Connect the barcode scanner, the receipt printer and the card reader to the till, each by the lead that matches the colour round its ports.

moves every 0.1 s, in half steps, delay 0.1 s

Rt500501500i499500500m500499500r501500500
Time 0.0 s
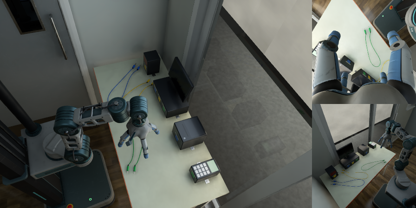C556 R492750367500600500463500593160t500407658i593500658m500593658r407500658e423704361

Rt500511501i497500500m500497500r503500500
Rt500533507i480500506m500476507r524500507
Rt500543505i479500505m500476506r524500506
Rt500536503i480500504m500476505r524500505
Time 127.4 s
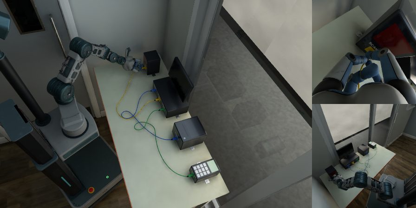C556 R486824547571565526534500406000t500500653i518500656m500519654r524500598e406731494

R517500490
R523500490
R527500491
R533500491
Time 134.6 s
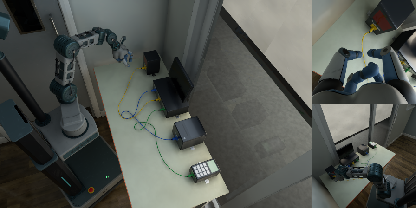C556 R463793531532594512534500406032t500480657i526500657m500531657r524500598e397710472

hold
R500500500
hold
Rt500490500i504500500m500499500r487500530
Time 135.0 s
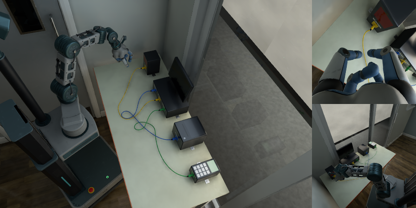C556 R463792530529595510534499406032t500480657i526500657m500531657r524500598e398709472

Rt500482500i516500500m500511500r445500556
Rt500469500i524500501m500521500r427500554
Rt500465500i532500501m500527501r426500533
Rt500468501i534500501m500537500r439500511
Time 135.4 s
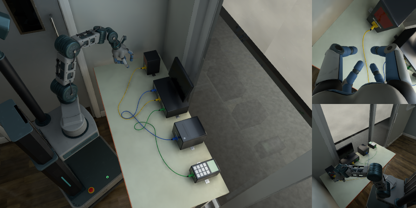C556 R463792530529595510534499406069t500456658i543500658m500543658r473500653e398709472

Rt500461499i542500499m500542499r448500501
Rt500467499i530500500m500531500r466500501
hold
Ri510500499m500509499r491500499
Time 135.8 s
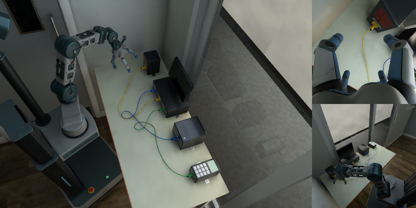C556 R463792530529595510534499406156t500410658i585500659m500585658r414500659e398709472

Ri507500499m500507499r494500499
Rm500505499
hold
hold
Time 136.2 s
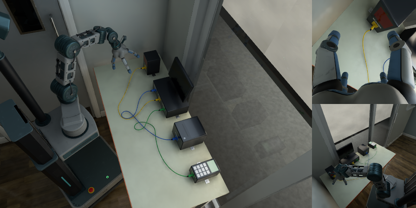C556 R463792530529595510534499406160t500406657i593500658m500593657r407500658e398709472

hold
hold
hold
hold
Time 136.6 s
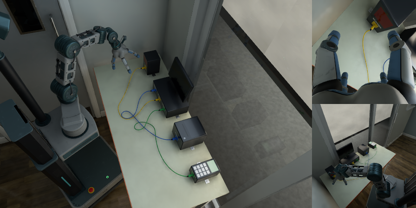C556 R463792530529595510534499406160t500406657i594500658m500594657r407500658e398709472

hold
hold
hold
hold
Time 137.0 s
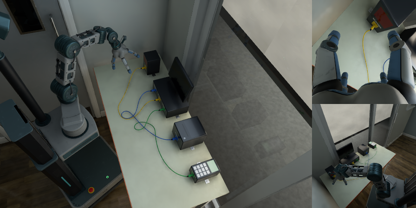C556 R463792530529595510534499406160t500406657i594500658m500594657r407500658e398709472

done
